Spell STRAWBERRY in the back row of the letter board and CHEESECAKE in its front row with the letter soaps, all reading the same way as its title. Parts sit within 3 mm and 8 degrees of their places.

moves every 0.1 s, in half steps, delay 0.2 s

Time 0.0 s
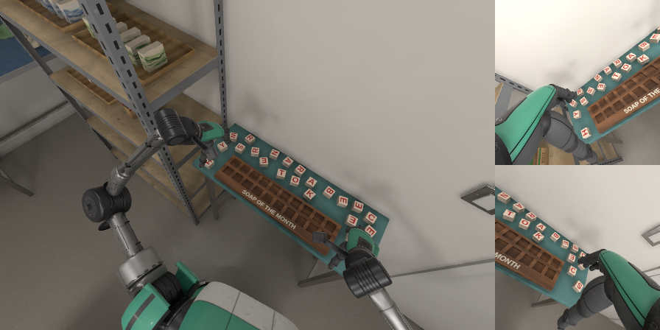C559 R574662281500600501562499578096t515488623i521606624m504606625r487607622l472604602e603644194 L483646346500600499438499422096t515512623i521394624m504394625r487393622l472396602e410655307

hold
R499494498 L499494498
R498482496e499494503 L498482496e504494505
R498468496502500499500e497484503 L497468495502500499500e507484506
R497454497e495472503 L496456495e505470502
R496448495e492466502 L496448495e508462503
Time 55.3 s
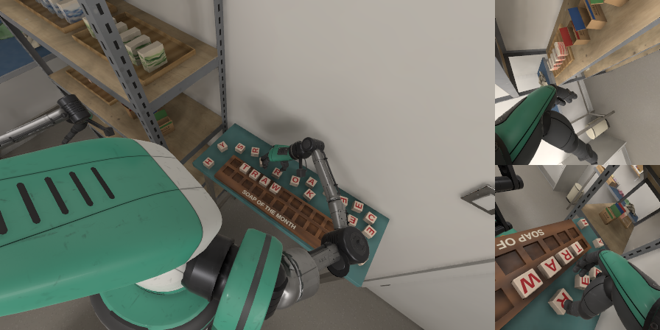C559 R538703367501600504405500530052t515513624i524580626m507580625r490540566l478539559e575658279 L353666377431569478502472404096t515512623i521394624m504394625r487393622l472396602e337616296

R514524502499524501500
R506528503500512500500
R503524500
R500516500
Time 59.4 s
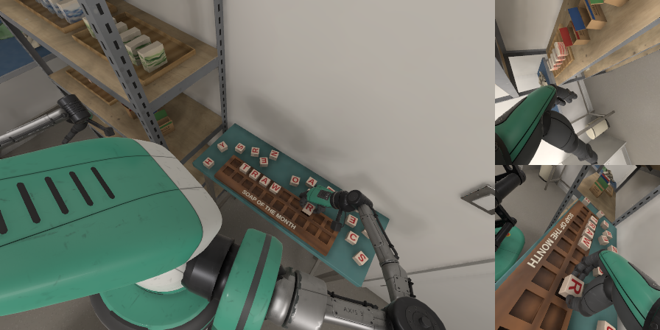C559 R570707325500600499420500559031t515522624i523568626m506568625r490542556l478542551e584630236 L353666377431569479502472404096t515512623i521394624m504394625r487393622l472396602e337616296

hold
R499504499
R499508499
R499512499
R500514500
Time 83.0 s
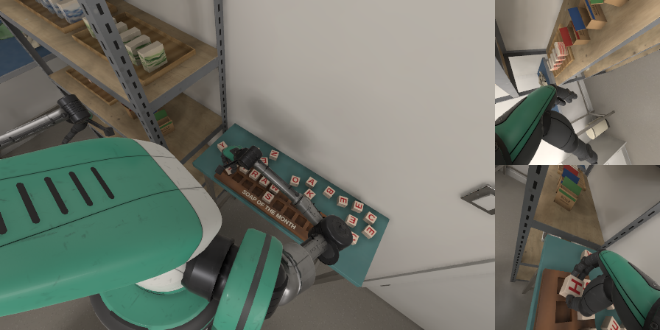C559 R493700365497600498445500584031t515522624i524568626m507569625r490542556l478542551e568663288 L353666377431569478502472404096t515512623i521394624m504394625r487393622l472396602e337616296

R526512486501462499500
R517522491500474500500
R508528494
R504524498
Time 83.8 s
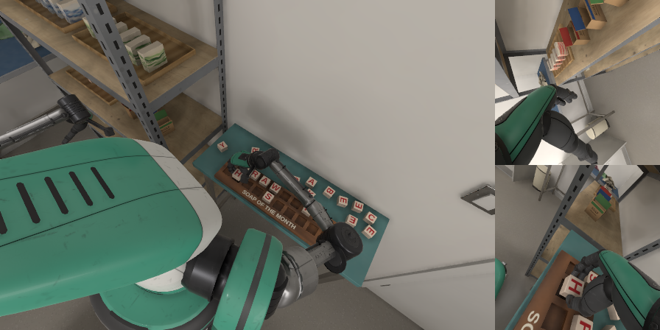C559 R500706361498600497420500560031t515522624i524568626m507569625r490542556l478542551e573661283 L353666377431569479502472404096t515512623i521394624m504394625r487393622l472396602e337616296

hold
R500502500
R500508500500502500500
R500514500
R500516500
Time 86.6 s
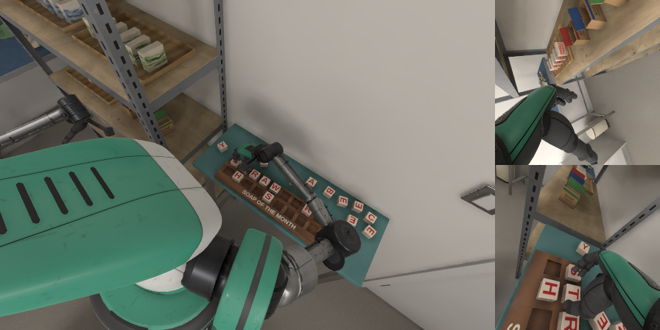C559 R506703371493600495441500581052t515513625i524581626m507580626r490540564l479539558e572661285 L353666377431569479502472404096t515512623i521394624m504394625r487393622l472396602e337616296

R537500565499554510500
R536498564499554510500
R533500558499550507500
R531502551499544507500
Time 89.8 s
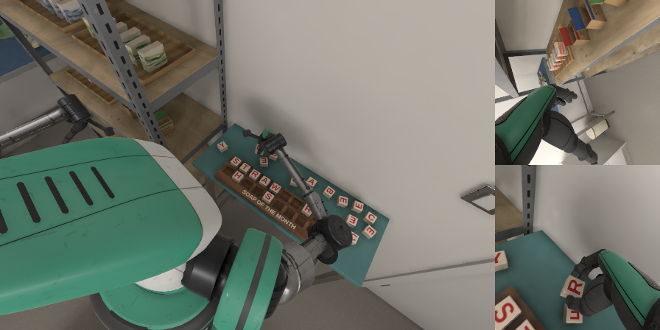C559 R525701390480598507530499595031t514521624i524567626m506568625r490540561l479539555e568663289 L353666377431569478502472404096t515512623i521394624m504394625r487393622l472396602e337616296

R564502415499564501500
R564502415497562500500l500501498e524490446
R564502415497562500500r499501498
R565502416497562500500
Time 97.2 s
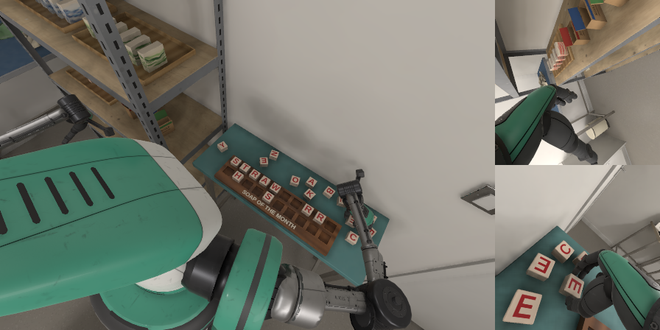C559 R615713316500600500585500447039t515520624i523574625m507574625r490540566l479539560e583648246 L353666377431569479502472404096t515512623i521394624m504394625r487393622l472396602e337616296

Rt500501500i500499500m500499500
Rt500506499i500498499m500497499r500500499l500500499
Rt501512498i500495499m499495498r500500497l500500497
Rt501515497i499494499m499493498l501500497
Ri499494499r500500497
Rt501514497i499492499m500492498r500500497l501501498
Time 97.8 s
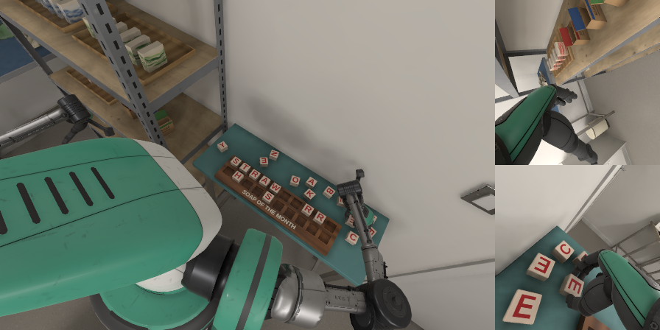C559 R615713316500600500585500447032t515523624i524570625m506570625r490540564l479539558e583648246 L353666377431569479502472404096t515512623i521394624m504394625r487393622l472396602e337616296

Rl500500498
R500494500i500492498r500500497l500500498
R500482500r500500497l500500498
R500466500
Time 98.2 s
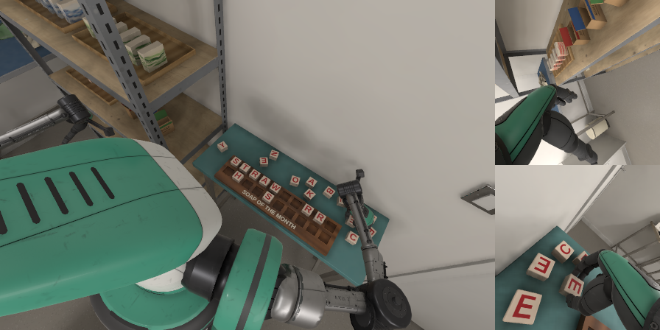C559 R615713316500600500585500447031t515523624i523570626m506569626r490540561l479540555e583648246 L353666377431569479502472404096t515512623i521394624m504394625r487393622l472396602e337616296

R500452500t501515496r500501497l500501498
R493448502500494500500
R483452506500484500500
R469466509500470500500t501515497r499501499l500501498
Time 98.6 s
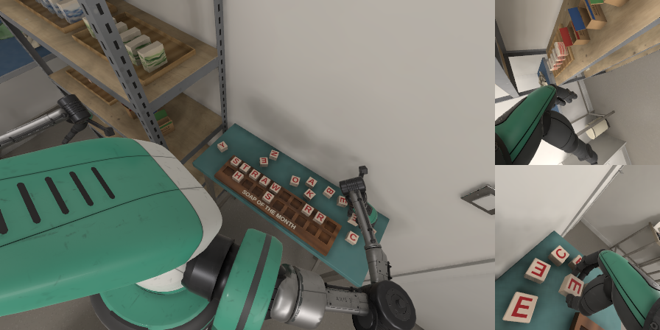C559 R615706316500600500585500447031t515523624i524569625m506569626r490541558l479540553e584645246 L353666377431569478502472404096t515512623i521394624m504394625r487393622l472396602e337616296

R451484514500456500500
R438496519499444499500
R431500521500438500500r500501499
R431500521500436500500
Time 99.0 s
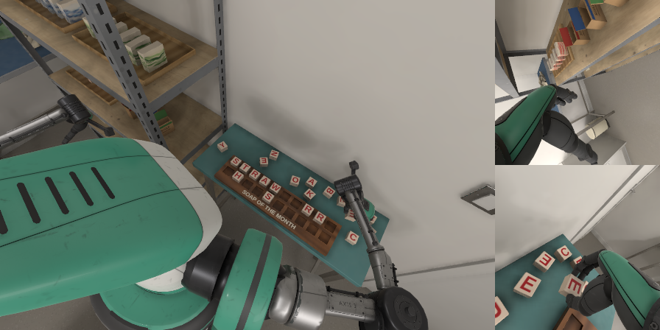C559 R608700319500600500595500469031t515523624i524569625m506569626r490542557l478541551e584640242 L353666377431569478502472404096t515512623i521394624m504394625r487393622l472396602e337616296

R431498520500436500500
R430498522500436500500
R430500522500436500500
R431500521501434501500
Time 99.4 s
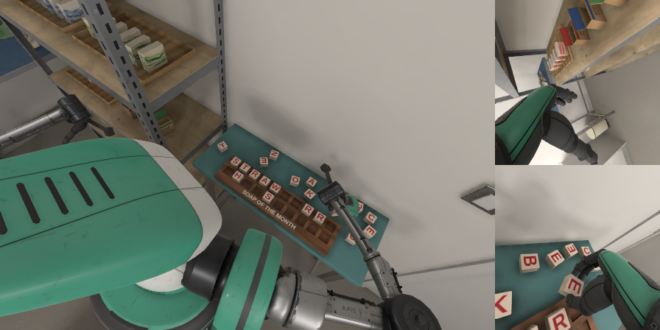C559 R594700323500600500599500513031t515523624i524569625m506569626r490542556l478542551e584632238 L353666377431569478502472404096t515512623i521394624m504394625r487393622l472396602e337616296

R431498521501434501500
R431498520501436501500
R430500522500436500500
R431500521500436500500
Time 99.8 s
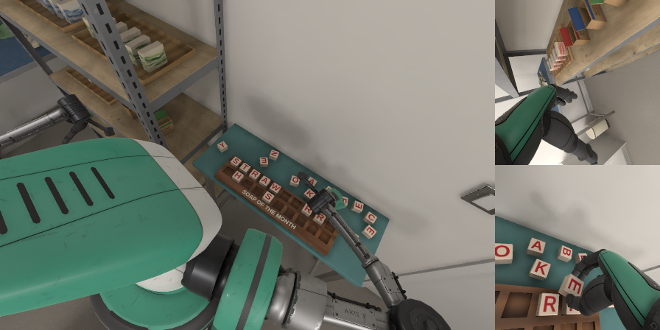C559 R580700327500600500583500556031t515523624i524569625m506569626r490542556l478542551e583626235 L353666377431569479502472404096t515512623i521394624m504394625r487393622l472396602e337616296

R431498521503436500500
R431498520503436500500
R433498522501436501500
R431498523500436500500
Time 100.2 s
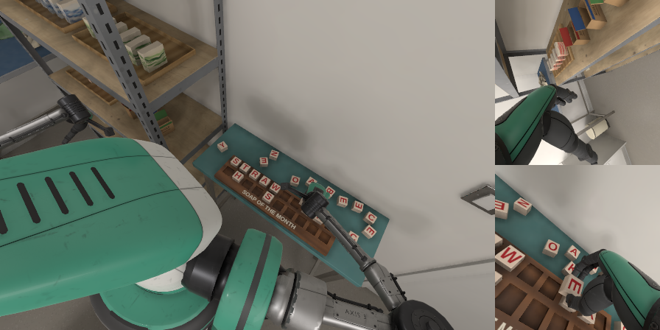C559 R566700331500600500550500587031t515523624i524569625m506569626r490542556l478542551e583624234 L353666377431569479502472404096t515512623i521394624m504394625r487393622l472396602e337616296

R431498523500436500500
R433500522501436501500
R433500522501436501500
R433498522503436500500
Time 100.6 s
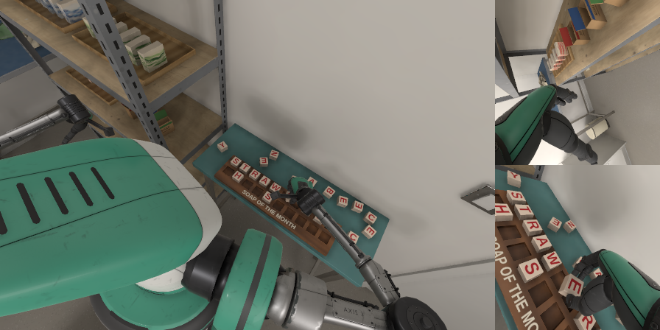C559 R551700336500600499506501600031t515523624i524569625m506569626r490542556l478542551e584629236 L353666377431569479502472404096t515512623i521394624m504394625r487393622l472396602e337616296

R433498522501436499500
R434498523501436499500e496568545
R431500523500436500500
R434500520500438500500
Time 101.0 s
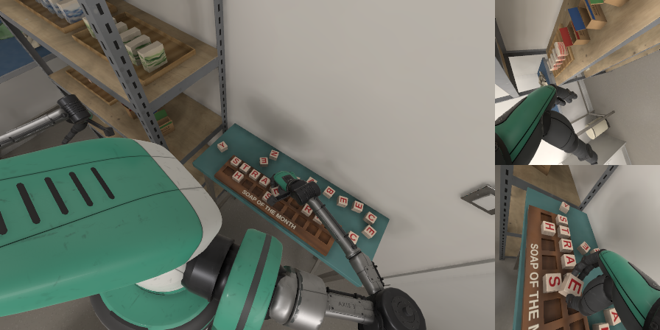C559 R539700340500600500467500595031t515523624i524569625m506569626r490542556l478542551e584641241 L353666377431569479502472404096t515512623i521394624m504394625r487393622l472396602e337616296

R438500519500442500500
R451506514501454499500
R465518511501468499500
R480526506500482500500
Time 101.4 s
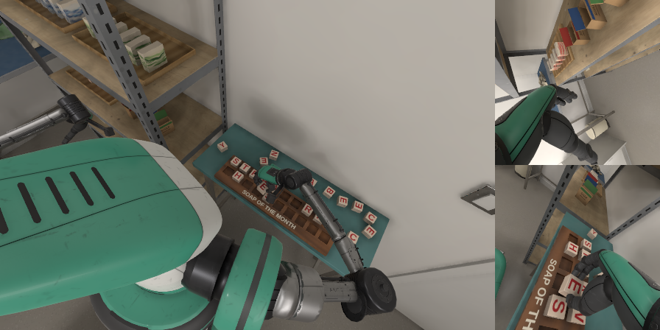C559 R524701344500600499427500568031t515523624i524569625m506569626r490542556l478542551e581654253 L353666377431569479502472404096t515512623i521394624m504394625r487393622l472396602e337616296

R493526502
R500520500501498501500
R501514499
hold
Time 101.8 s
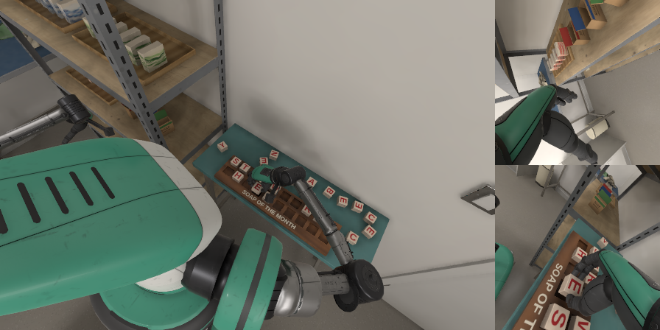C559 R521705345500600499420500560031t515523624i524569625m506569626r490542556l478542551e579660259 L353666377431569479502472404096t515512623i521394624m504394625r487393622l472396602e337616296

R500502500
hold
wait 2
R503502500500498500500
R504506498
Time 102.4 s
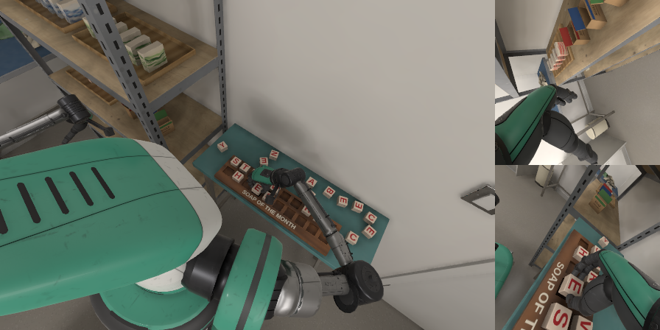C559 R521707346500600500420500559031t515523624i524569625m506569626r490542556l478542551e579660258 L353666377431569478502472404096t515512623i521394624m504394625r487393622l472396602e337616296

R504510498
R501514499
R500514500
R500512500
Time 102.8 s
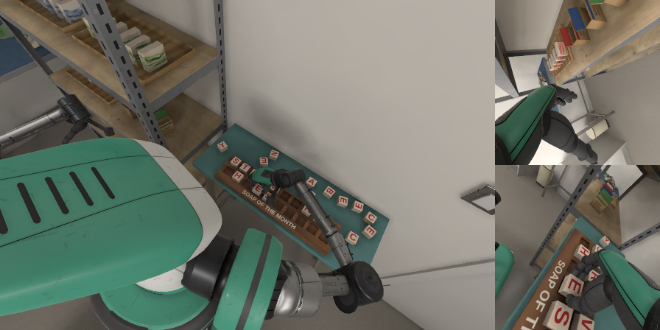C559 R521708345499600500419500559031t515523624i524569625m506569626r490542556l478542551e579660258 L353666377431569479502472404096t515512623i521394624m504394625r487393622l472396602e337616296

R500506500
R500502500
R500500500
hold
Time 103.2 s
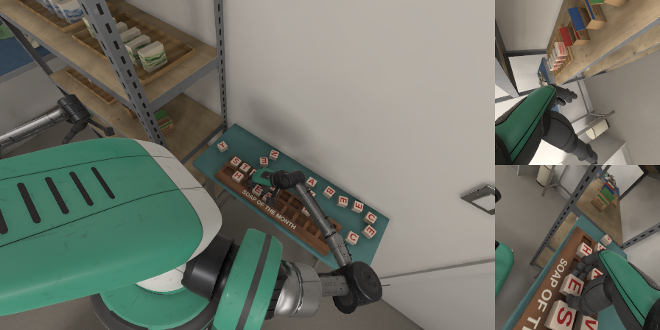C559 R521710345500600500419500559031t515523624i524569625m506569626r490542556l478542551e578661257 L353666377431569479502472404096t515512623i521394624m504394625r487393622l472396602e337616296

Rt501512498i499495499m500495498r500501500
Rt500504500i500498500m500498500r500501500
R500502500t500499500i500501500m500501500r500499500
Rt500499500i500501500m500501500r500499500
Rt500498500i500502500m500502500
R500494500t500497500i500502500m500502500
R501484499t500493500i500506500m500506500r500500501l500499501
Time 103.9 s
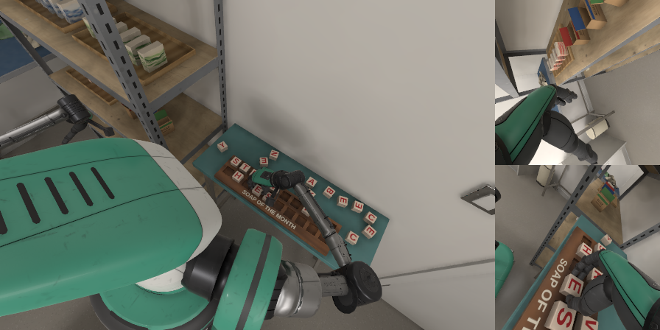C559 R521711345500600500419500559034t515522625i524571625m507571626r490542556l478542551e578661258 L353666377431569479502472404096t515512623i521394624m504394625r487393622l472396602e337616296

R501472499t500489500i500508500m500509500r500498503
R503466500t500490500r500499506l500499504
R514468500m500504500
R531476499500502500500t500499500m500501499r500500503l501499506
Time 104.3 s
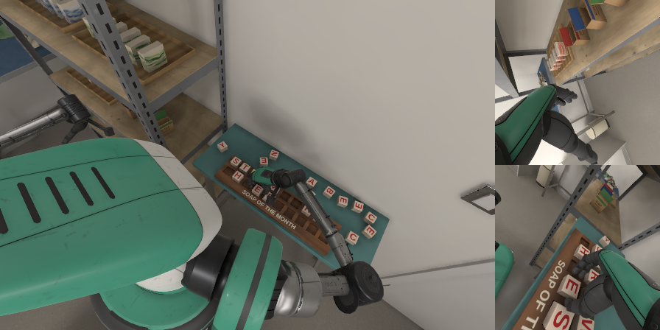C559 R522707345500600500419500559049t515515625i524578626m507579626r490541558l478541552e579660258 L353666377431569478502472404096t515512623i521394624m504394625r487393622l472396602e337616296

R559486498500506500500t500502500r500500502
R579496498500508500500r500500502l501499504
R592500496500510500500r500500502l500500502
R596500497499510499500r500500502
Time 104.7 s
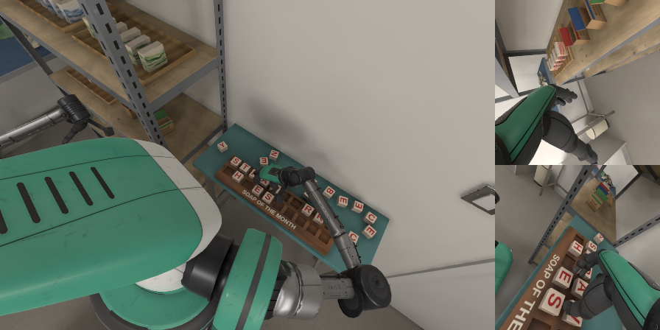C559 R530703345500600500421500561053t515512625i524580626m507581625r490540563l479539558e581657255 L353666377431569478502472404096t515512623i521394624m504394625r487393622l472396602e337616296

R599498497499510499500r500500502l500500501
R599498497500510500500
R599500497500510500500
R596500497500510500500
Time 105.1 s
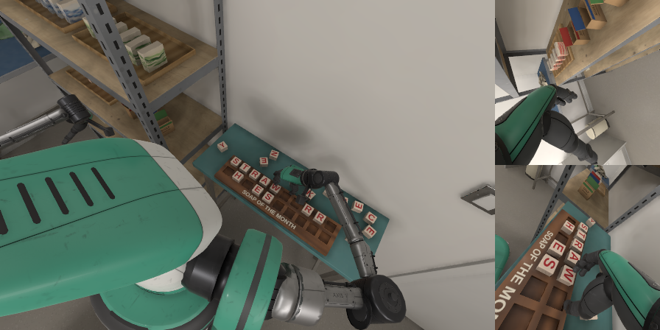C559 R549703344500600500425500566053t515513625i524580626m507581625r490540565l478539559e583650249 L353666377431569479502472404096t515512623i521394624m504394625r487393622l472396602e337616296

R590500497500510497500
R581502496500508497500
R559512498500506500500
R538522497500504500500
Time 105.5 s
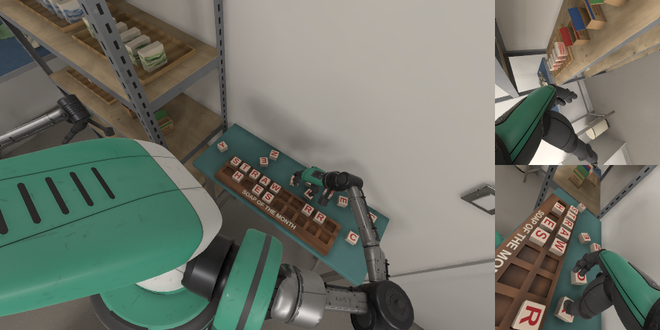C559 R568703344500600500430500571053t515513625i524580626m507581625r490541566l479539560e583646246 L353666377431569479502472404096t515512623i521394624m504394625r487393622l472396602e337616296

R518528498
R507526498
R500518500
R499510501
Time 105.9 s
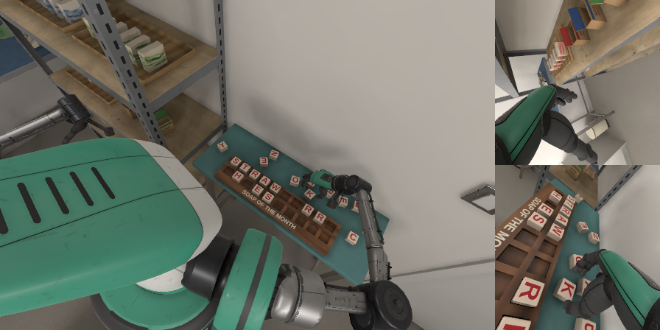C559 R575707343499600500431500573053t515513625i524580626m507581625r490541566l479539560e583647246 L353666377431569479502472404096t515512623i521394624m504394625r487393622l472396602e337616296

hold
hold
hold
hold
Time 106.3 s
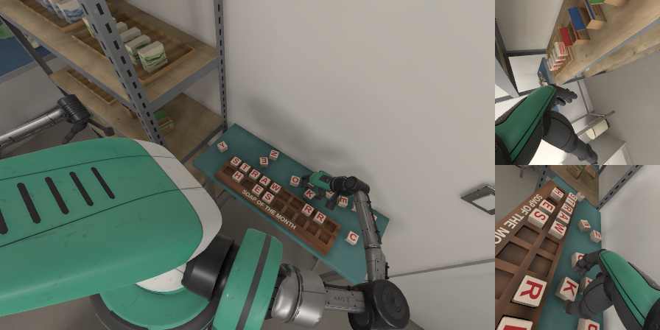C559 R575709344500600500431500573053t515513625i524580626m507581625r490541566l479539560e583649247 L353666377431569479502472404096t515512623i521394624m504394625r487393622l472396602e337616296

R500516500t500503500i500497500m500497500e500500503
R501530499t500505500i500495500m500495500
R501528499i500495500
R500514500t500505500i500495500m500495500
Rt500504500i500494500m500495500
Rt500504500i500494500m500495500
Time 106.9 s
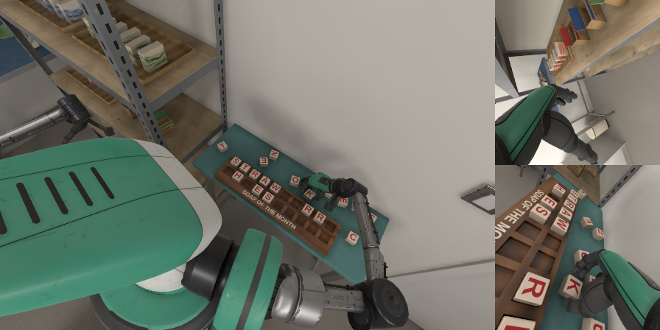C559 R575714343500600500431500573045t515517625i524576626m507577625r490541566l479539560e583649247 L353666377431569479502472404096t515512623i521394624m504394625r487393622l472396602e337616296

Rt500504500i500494500m500495500
R499498499t500505500i500494500m500495500
R499488499t500500499i500499500m500495500
R500474500t500503499i499498499m500499500
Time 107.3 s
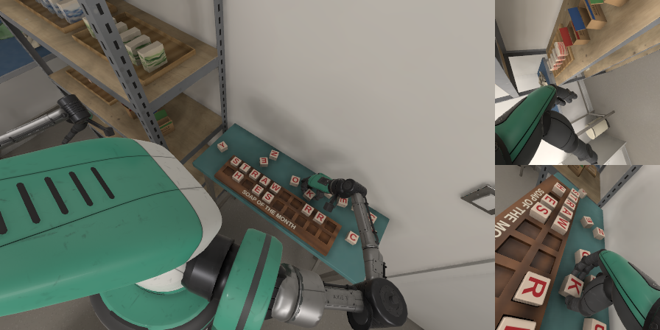C559 R575714344500600500431500573035t515521625i524570626m507571625r490541566l479539560e583650247 L353666377431569479502472404096t515512623i521394624m504394625r487393622l472396602e337616296

R500458500t501510498i499496499m499498499r500500499l500500499
R500448497t501516497i499493498m499496498r500500497l501500497
R498450482500498500500t501517497i499492498m500494498
R498458465500494500500t501515497i499491498r500500497
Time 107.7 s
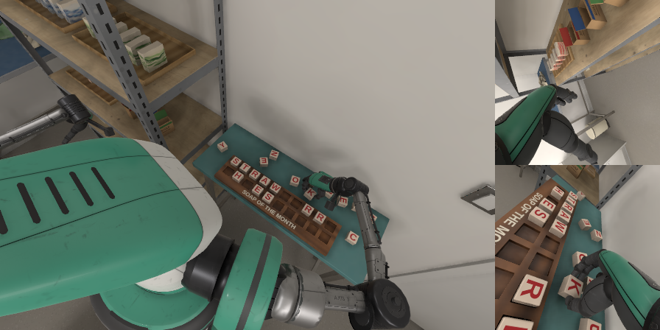C559 R575710344500600500431500573033t515521624i524568625m507569625r490541566l479539560e583648247 L353666377431569478502472404096t515512623i521394624m504394625r487393622l472396602e337616296

R495474438500490500500r500500497l501500497
R495484418500488500500
R493494403499486499500r500500497
R494498398499486499500r500500497l500500498
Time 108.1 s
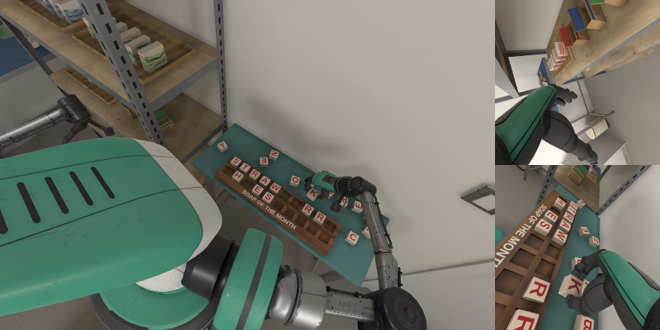C559 R575701337500600500429500570031t515522624i524568626m507569625r490540562l479539556e584638241 L353666377431569478502472404096t515512623i521394624m504394625r487393622l472396602e337616296

R496502403499488501500
R496504414499488501500
R497514436r499501498l500501498
R499524458500494500500
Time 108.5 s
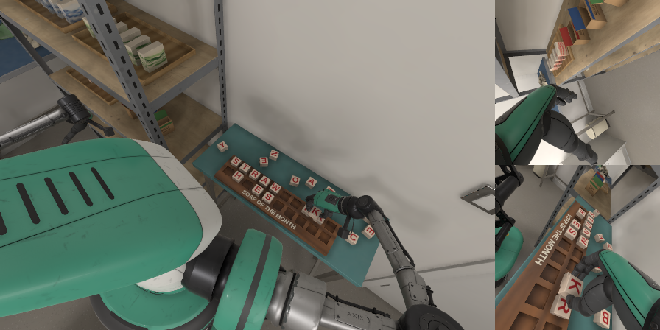C559 R573700317500600500423500563031t515522624i524568626m507569625r491540559l479539553e581613232 L353666377431569478502472404096t515512623i521394624m504394625r487393622l472396602e337616296

R499528477
R500524492497498500500
R500516500m499493498r500502499l500501499
R500510503
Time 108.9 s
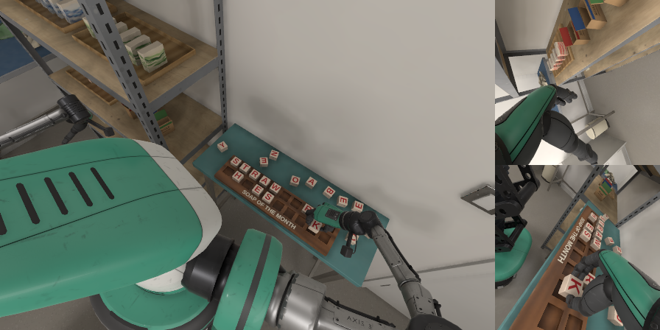C559 R573704307500600501420499560031t515522624i524568626m507569625r490541557l479540552e578608229 L353666377431569479502472404096t515512623i521394624m504394625r487393622l472396602e337616296

hold
R500500500
hold
hold
